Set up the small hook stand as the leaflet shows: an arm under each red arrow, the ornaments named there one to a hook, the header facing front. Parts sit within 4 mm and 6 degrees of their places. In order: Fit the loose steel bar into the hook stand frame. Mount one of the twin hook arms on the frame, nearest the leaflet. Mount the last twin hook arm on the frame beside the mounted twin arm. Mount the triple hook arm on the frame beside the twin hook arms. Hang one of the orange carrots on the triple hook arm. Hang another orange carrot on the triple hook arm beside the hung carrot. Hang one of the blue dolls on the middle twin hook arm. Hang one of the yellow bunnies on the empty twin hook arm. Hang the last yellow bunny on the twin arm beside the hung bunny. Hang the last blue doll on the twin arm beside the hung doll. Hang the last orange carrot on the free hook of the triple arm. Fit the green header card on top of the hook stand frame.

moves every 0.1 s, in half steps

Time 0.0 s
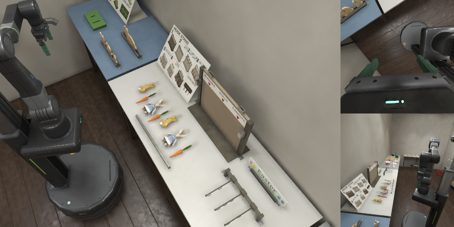C556 R328758532500600500513500401110e331676443

R502500498
B501498501
B504492504
B508483509
B512475514
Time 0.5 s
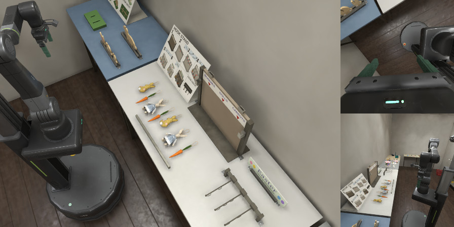C556 R329758528500600500514499401110e333676440

B516467517
B520460521
B523454524
B525450527
B527445529
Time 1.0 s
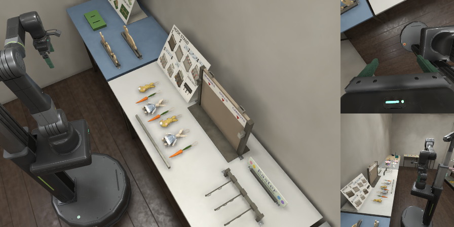C556 R337758507500600500523500403110e348676421

B530442532
B531439533
B532438533
B531438533
B531440533
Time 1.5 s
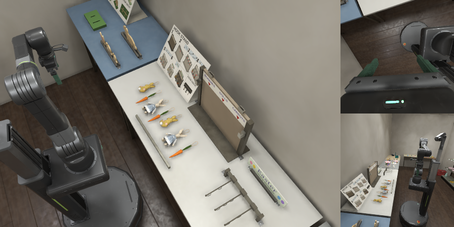C556 R352758479500600500535500406110e373676396

B530442532
B528445530
B525449527
B523454524
B520460521
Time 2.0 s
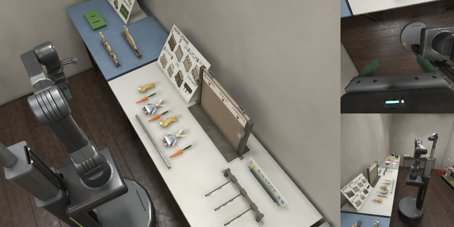C556 R366758459500600500544500410110e397676376

R500500502 B516467518
B512475514
B508483510
B505491505
hold
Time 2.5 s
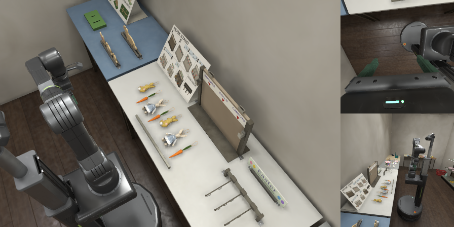C556 R373758450500600500548500412110e408676368

hold
hold
hold
hold
R520518501500490500460
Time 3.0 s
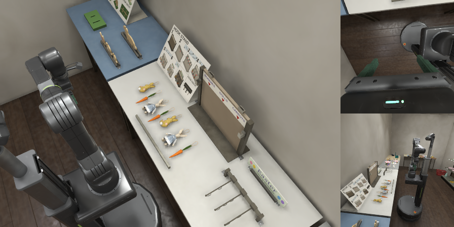C556 R373759450500600500549500413110e408676369

R540536503500478500460
R556550504500468500460
R562556504500464500500
R566560503500462500500
R567560505500462500460
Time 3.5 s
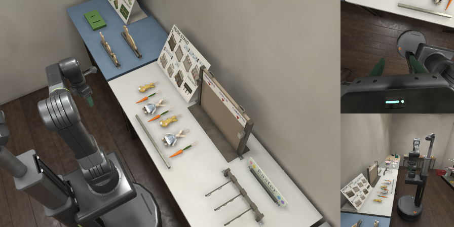C556 R388774452500600499574500432060e407676369

R567560505502462500470
R567562505502462498500
R567562505500462498500
R567560505500460500500
R566560503500460500500
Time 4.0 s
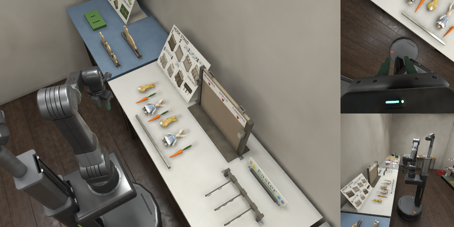C556 R406790453499600499593500463040e404676378

R566560503502462498500
R565560505502462498500
R565560505500462500500
R567562505500462500500
R567562505500460498500
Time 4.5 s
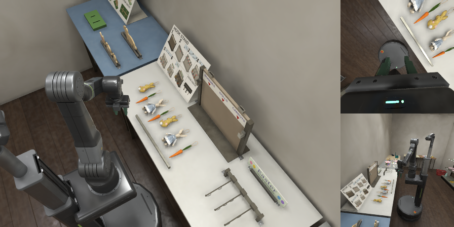C556 R424807455499600499600501498040e405678396

R566560503502460498500
R564560503502462500500
R564560503500462500500
R565560505500462498500
R563558506502462498500
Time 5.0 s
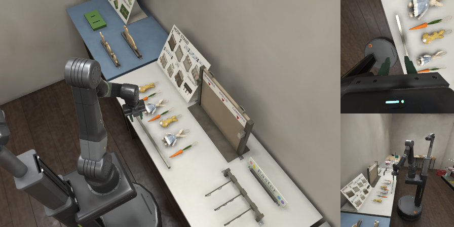C556 R441824456499600500594501534040e414685416

R558552504502466498500
R544540501500474498500
R530526500500482500500
R514512499500490500500
R506504500
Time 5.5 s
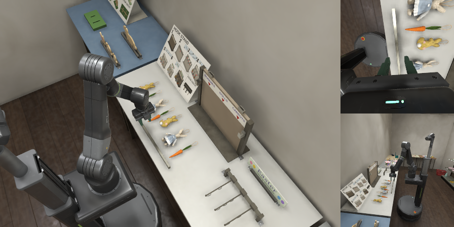C556 R450832457499600499586501550040e423691426

hold
hold
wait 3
R498498496
hold
R500498496
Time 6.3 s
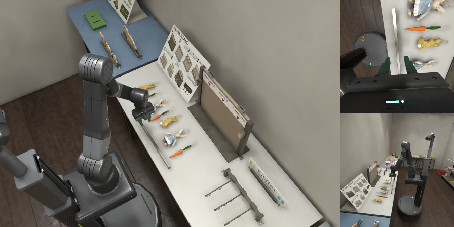C556 R450832457500600499586500551040e422691426

hold
hold
R507524483
R516552469
R525572458
R527580454
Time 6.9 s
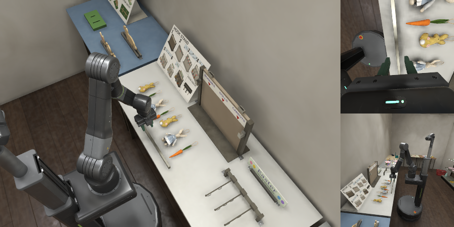C556 R453842451500600499586501551040e428696433

R521580462
R512572475502500498500
R505560486
R501546492
R502524498
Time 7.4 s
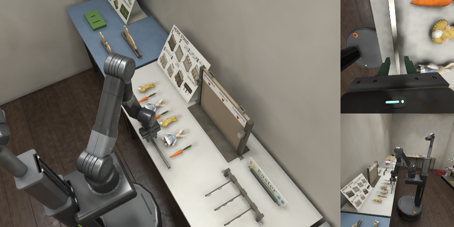C556 R457861445500600500586500551040e439711446

R500506498
hold
R498500498500500500460
hold
hold
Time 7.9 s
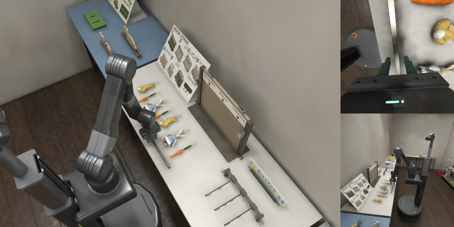C556 R457862445500600500586500550028e439712447

hold
hold
hold
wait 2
R506466498
R514432499
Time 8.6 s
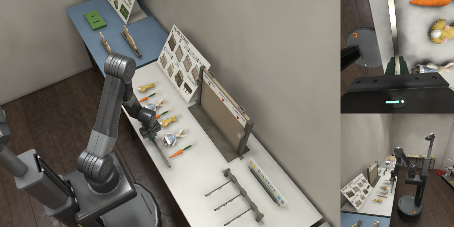C556 R458857446500600500586500551013e439710445

R534416502
R557418506
R575426509
R585432510500502500500
R587436510
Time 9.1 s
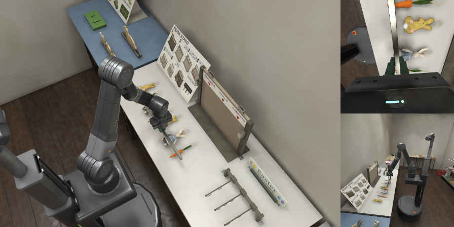C556 R473839447500600500586500550013e440696427

R589436510
R589436510
R587436510
R587436510500502500500
R587436510
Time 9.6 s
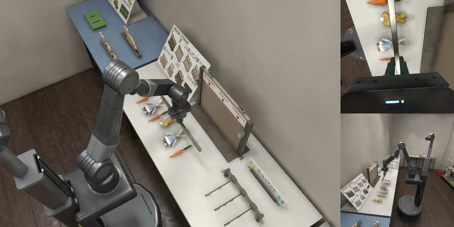C556 R500820451499600500587501549013e445694418

R587436508
R587436508
R587434510
R589436512500502498500
R589438512
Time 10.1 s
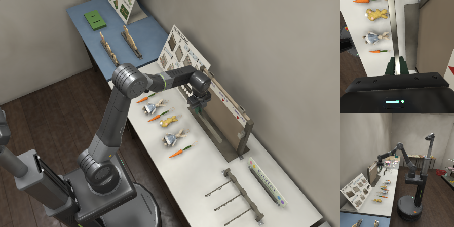C556 R524803454500600500587500548013e453697416

R589444516
R590460524
R588478530
R568492527
R544498521
